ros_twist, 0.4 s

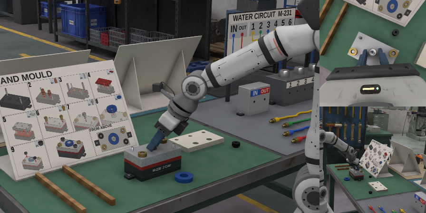R 463 212 84, 48 25 -84, 46 -89 0, 33. Base. Camera -574 1113 624, 71 -63 -30, -66 -75 1

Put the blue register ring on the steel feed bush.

twist: {linear: {x: -0.042, y: -0.013, z: 0.085}, angular: {x: -0.02, y: 0.05, z: 0.03}}
gripper: {position: 0.033}
cmd_vel: {linear: {x: 0.000, y: 0.000}, angular: {z: 0.000}}
